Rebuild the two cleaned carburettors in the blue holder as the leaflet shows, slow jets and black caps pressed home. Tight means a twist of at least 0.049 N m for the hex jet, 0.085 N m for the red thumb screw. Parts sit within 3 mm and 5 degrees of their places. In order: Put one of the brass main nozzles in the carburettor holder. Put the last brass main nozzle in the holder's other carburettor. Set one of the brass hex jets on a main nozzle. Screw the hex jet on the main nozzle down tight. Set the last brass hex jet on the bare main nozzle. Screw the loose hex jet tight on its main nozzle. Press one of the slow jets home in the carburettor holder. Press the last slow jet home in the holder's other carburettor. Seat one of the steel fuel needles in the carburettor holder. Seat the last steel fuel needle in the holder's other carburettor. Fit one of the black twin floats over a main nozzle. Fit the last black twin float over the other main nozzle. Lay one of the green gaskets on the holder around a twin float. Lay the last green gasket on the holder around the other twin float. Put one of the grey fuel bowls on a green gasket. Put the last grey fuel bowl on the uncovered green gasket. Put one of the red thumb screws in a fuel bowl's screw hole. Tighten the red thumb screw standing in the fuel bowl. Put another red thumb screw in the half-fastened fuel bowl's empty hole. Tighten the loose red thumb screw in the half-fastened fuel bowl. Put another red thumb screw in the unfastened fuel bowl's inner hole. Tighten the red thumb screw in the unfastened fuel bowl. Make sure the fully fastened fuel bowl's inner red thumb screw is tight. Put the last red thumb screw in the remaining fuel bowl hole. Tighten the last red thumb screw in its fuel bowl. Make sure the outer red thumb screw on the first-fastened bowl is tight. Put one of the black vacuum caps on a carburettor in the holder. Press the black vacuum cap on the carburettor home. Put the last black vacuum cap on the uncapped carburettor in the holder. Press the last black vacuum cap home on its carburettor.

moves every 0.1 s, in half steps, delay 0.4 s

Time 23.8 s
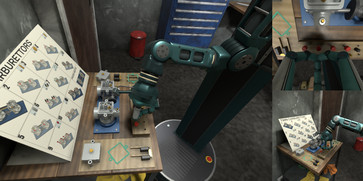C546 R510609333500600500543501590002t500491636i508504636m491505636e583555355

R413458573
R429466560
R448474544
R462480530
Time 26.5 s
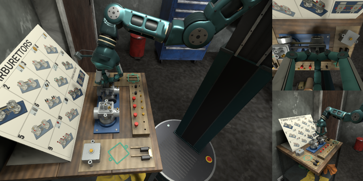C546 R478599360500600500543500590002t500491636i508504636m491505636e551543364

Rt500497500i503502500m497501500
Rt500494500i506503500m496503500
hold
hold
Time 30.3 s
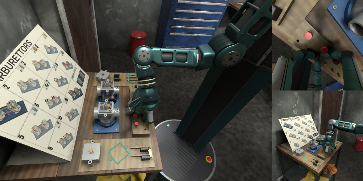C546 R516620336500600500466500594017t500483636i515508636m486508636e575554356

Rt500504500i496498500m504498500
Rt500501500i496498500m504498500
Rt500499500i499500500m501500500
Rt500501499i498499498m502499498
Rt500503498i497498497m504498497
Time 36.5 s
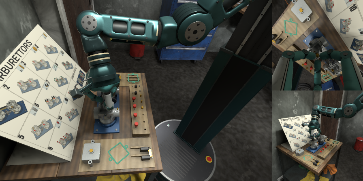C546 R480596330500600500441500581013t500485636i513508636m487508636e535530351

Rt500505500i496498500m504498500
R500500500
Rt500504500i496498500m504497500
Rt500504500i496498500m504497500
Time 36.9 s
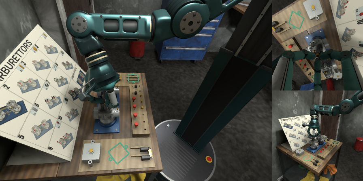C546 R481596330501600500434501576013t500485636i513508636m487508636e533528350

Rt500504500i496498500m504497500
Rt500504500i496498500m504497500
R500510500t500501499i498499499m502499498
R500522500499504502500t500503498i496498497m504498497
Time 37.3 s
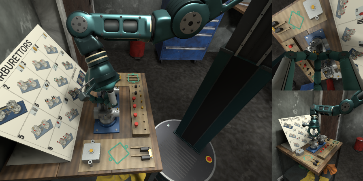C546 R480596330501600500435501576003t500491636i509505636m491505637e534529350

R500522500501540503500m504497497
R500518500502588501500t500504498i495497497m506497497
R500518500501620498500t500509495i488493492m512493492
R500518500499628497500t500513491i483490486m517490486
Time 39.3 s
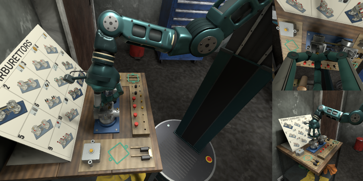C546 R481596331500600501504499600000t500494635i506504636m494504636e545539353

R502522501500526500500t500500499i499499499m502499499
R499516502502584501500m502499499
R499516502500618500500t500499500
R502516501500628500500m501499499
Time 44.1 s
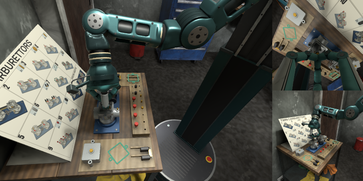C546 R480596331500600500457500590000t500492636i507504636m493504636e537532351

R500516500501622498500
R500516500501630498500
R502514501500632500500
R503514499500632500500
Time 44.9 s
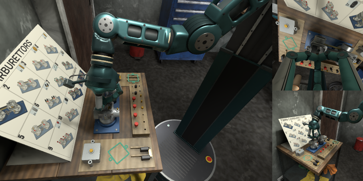C546 R480597331500600501535499593000t500492635i507504635m493504635e553545352

R498488499500474500500m517490486
R498490499500418500500t500511492i484491486
R499496502500386500500
R499496502497376501500
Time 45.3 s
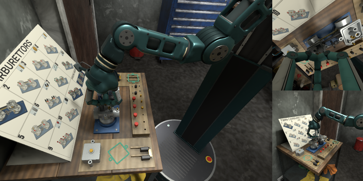C546 R481597331500600500587500549000t500493635i506504635m494503636e560548350

R497500501497372501500
R496500499497372501500
R496500499500372500500
R498500499500374500500t500507495i489494491m511494491
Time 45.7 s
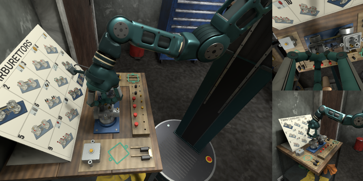C546 R481596331501600501547499588000t500493635i506503636m494503636e552544353

R501508498500408500500t500502498i494497496m506497496
R503520499498458499500t500499500i499499499m502499499
R502522501500526500500
R500516500500584500500m502499499
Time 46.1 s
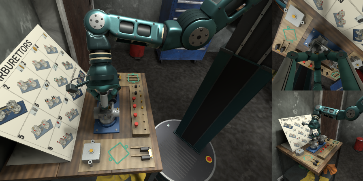C546 R480596331500600500460500592000t500493635i506503636m494503636e537532351

R502516501501618498500
R502516501501628498500m501499499
R503516499500630500500
R503514499500630500500i499499500
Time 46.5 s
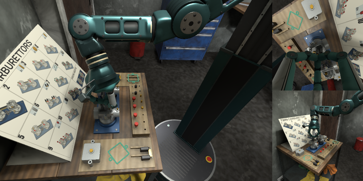C546 R480597330499600500447500585000t500492635i506504635m494504635e538533352

R503514497497630501500t500500501
R503514497497628501500
R501504496499594502500i499500500
R501492496499548502500
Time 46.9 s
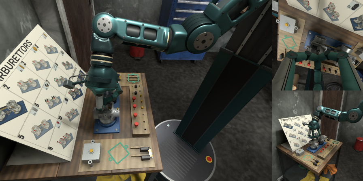C546 R480598331500600501520499598000t500492634i506504635m493504635e549542353

R499488497500486500500
R500490500500428500500
R499494502500390500500t500501502i499499501m501499501
R499496502497376501500
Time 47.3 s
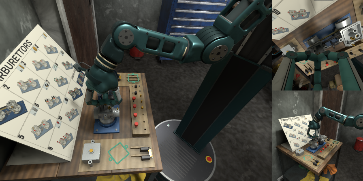C546 R481598331500600500585500553000t500492634i507504635m493504635e560548350

R497498501497374501500t500502501
R496500499497372501500t500500498i498499497m502499497
R496500499500372500500t500501498m503498497
R497500497500372500500
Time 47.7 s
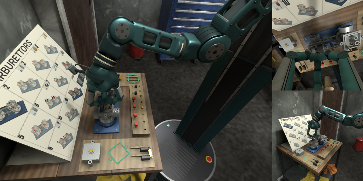C546 R481596331501600501551499586000t500492636i507504637m492504637e553544352

R501506498500400500500i498499498
R503518499498448499500t500502499
R502524501501512498500i497498499
R499516502500572500500
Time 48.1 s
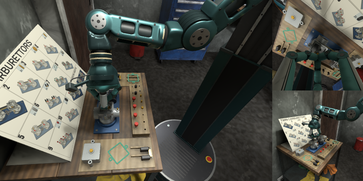C546 R480596331500600500464500593000t500491636i507504636m493504637e538533352

R499516502502614501500t500507497i492495495m509495495
R499516502500628500500t500511493i486492489m514492489
R500516500498630499500t500513492i484491487m517490486
R500514500498632499500t500512492
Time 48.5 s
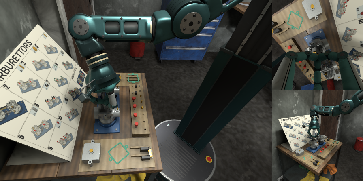C546 R481597330500600500444500583000t500491635i507504635m493504636e537532351

R500514500500630500500
R502514501500628500500i484491487
R500514500499604502500
R500514500497558501500
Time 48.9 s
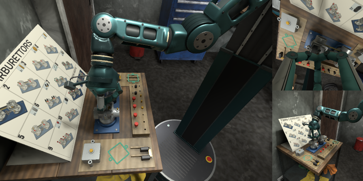C546 R480598330500600500526500596000t500493635i506503635m494504635e552544353

hold
R500514500500504500500
hold
hold
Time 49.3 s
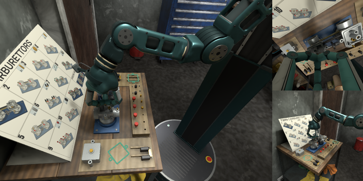C546 R480598330500600500586500550000t500493635i506503635m494504635e560548350

R500500500
R500490500501494498500
R500488500501454498500
R500492500498410499500t500512491i484491486
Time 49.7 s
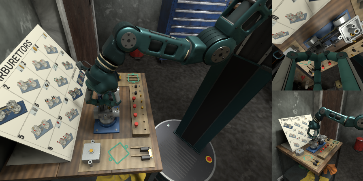C546 R480598330499600500588501548000t500493635i506503635m494504635e561548350

R500496500498384499500
R497496501499374502500m517490485
R496498500499372502500
R496500500498372499500
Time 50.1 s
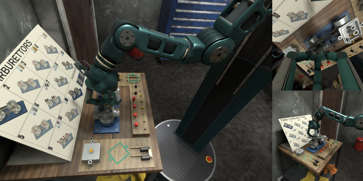C546 R481596330501600501576499565000t500493636i506503636m494504636e558547351

R498500499500374500500t500511492i485491487m515491487
R501500498500378500500t500506495i490494492m510494492
R501512498498418499500t500502498i496497497m505497497
R501522498499470497500t500500499i499499498m502499498
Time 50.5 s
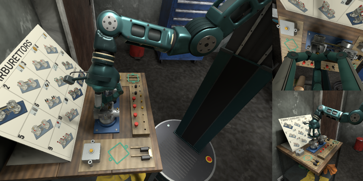C546 R481596331500600500499500600000t500493636i506503636m494503636e544539353

R502522501501538498500t500500499i499499499
R499516502502592501500t500504497i494497495m506496495
R501514503500622500500t500509494i488493491m512493491
R502514501500630500500t500512492i484491487m516491487
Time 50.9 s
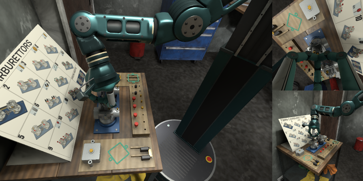C546 R480597330500600499436501577000t500492636i506503636m494504636e534528350

R502514501500630500500
R503514499500630500500
R503514499498630499500t500512492m517490487
R503512499498624499500
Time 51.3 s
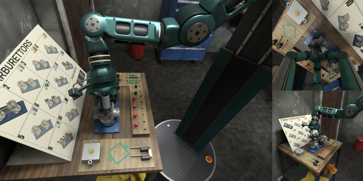C546 R480598331500600500491500600000t500493634i506504634m494504635e546540353

R501502498499586502500
R501490498
R500488500500472500500
R500492500500418500500t500511492i485491487m515491487
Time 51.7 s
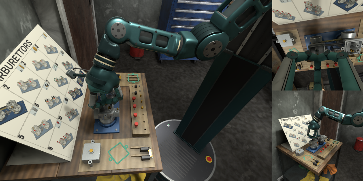C546 R480598331500600500572500570000t500493635i506504635m494504635e558547351

R499496502500386500500t500512491i484491486m516491485
R497498501497376501500
R497498501497372501500
R496500499500372500500
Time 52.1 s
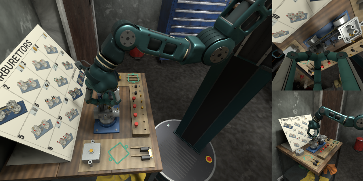C546 R481596330501600500579499562000t500493636i506503636m494503636e558547351

R496500499500372500500
R499500497500374500500t500510493i486492489m514492489
R501508498498408499500t500505496i492495494m509495494
R503520499t500501499i497498498m503498498
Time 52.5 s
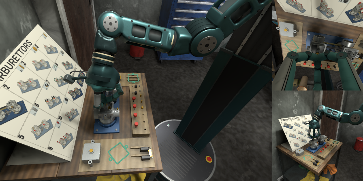C546 R481596331500600500504500600000t500493636i506503636m494503636e545539353

R502522501500526500500t500500499i498499499m502499499
R500516500502584501500t500503497i494497496m506497496
R500516500501618498500t500508494i488493491m512493491
R500516500499630497500t500512492i484491487m516491487
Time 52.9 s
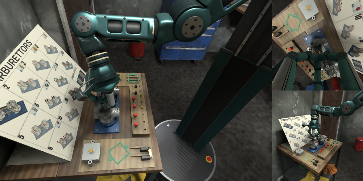C546 R480597330500600500436500577000t500493636i506503636m494503636e534529350

R502514501500630500500
R502514501500630500500t500512492
R502514501500630500500
R502514501500626500500
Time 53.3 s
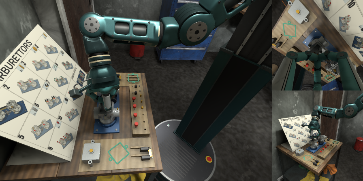C546 R480598330500600500487500599000t500493635i506504635m494504635e545539353

R501506498499596502500
R501492498499548502500
R500488500500486500500m516490486
R500490500500428500500
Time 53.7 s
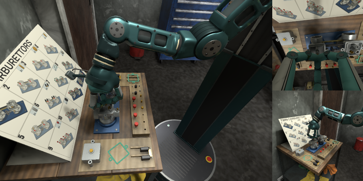C546 R480598331501600500569499573000t500493635i506503635m494504635e558547351

R500496500498392499500i484491486
R499498502497376501500
R497498501497374501500
R496500499499372502500
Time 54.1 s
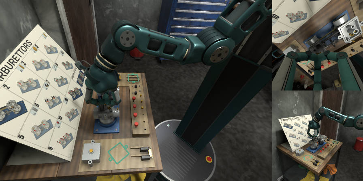C546 R480596331501600501581499559000t500493636i506503636m494503636e558547351

R496498499500372500500
R498500499500372500500t500510492i485492488m515491487
R500506500498400499500t500506496i491495493m510494493
R503520499498448499500t500502498i496498497m504497497
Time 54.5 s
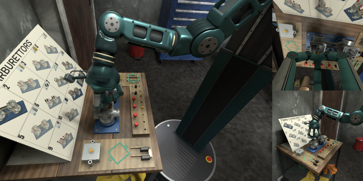C546 R481596331500600500509500600000t500493636i506503636m494503636e546540353

R503522499500510500500t500500499i498499499m502499499
R500516500502572501500t500502498i496497497m505497497
R500516500501614498500t500507495i489494492m511494492
R500514500501630498500t500512492i484491487m516491487
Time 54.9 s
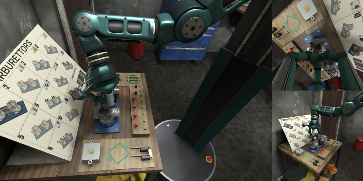C546 R480597331500600500437500577000t500493636i506503636m494503636e534529351

R500514500500630500500
R500514500500630500500t500512492
R502514501500630500500
R502514501500628500500
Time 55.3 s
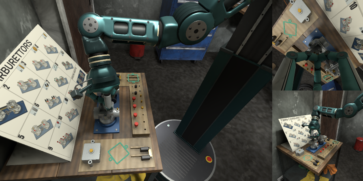C546 R480598331500600500483500598000t500493635i506504635m494504635e544539353

R500514500499604502500
R500514500499558502500
hold
hold
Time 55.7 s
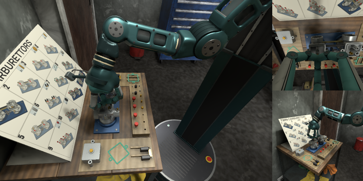C546 R481598330501600501565499576000t500493635i506504635m494504635e558547351

hold
R500500500
R500490500498494499500
R500488500498454499500
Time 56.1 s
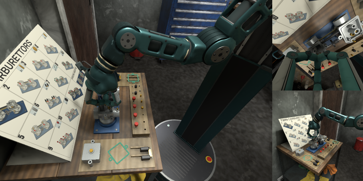C546 R480598330500600500588500548000t500493635i506504635m494504635e560548350

R500492500500410500500i484491486m516490486
R502496501500382500500
R499498502499376502500
R496498500497374501500
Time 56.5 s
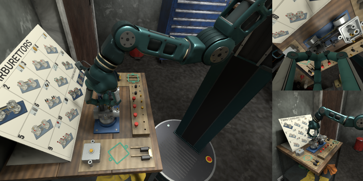C546 R480597330501600500582499558000t500493636i506503635m494503636e559548351

R496500499498372499500
R496500499500372500500
R498502499500378500500t500509494i487493490m513492490
R501514498500418500500t500505496i493496494m508496494
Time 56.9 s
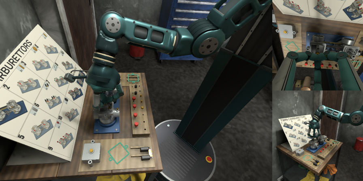C546 R481596331500600500511500599000t500493636i506503636m494503636e548542353

R503528499498470499500t500500499i498499498m502499498
R502528501500538500500i498499499
R502522501501592498500t500504498i493496496m507496496
R502522501501622498500t500509495i487493491m513493491
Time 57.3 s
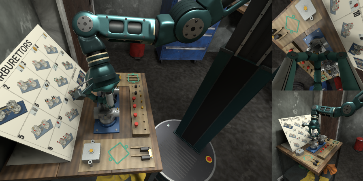C546 R480597330500600500437500578000t500493636i506503636m494503636e534529350

R502522501501630498500t500511493i484491488m516491488
R502520501500632500500
R503520499498632499500t500512493
R503522499498628499500
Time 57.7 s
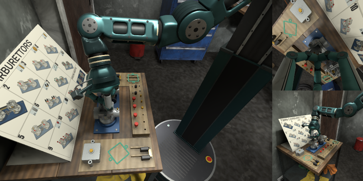C546 R480598330500600500480500598000t500493634i506504634m494504634e542537352

R503520499498622499500
R501506498500586500500
R501492498500538500500
R501488498500474500500i484491487
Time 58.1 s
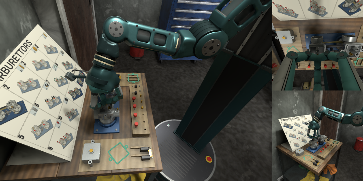C546 R480598331500600500564500577000t500493634i506504634m494504635e556546352

R500490500500420500500t500512491m516490486
R501494503500386500500i484491486
R499496502499374502500
R498498499497372501500
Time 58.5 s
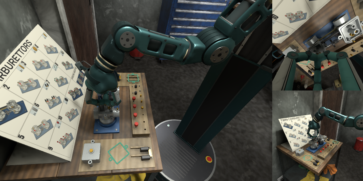C546 R480597330501600500583499555000t500493636i506503636m494503636e560548351

R496500499498372499500
R496500499500374500500
R496500499500374500500t500510493i486492489m514492489
R501510498498408499500t500505495i492495493m509495493
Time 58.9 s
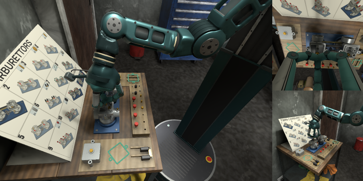C546 R481596331500600500515500599000t500494636i506503636m494503636e549542353

R503526499t500501499i497498498m503498498
R502530501500526500500t500500499i498499499m502499498
R499524502502582501500t500504498i494497496m506497496
R499522502501618498500t500508495i488493492m512493492
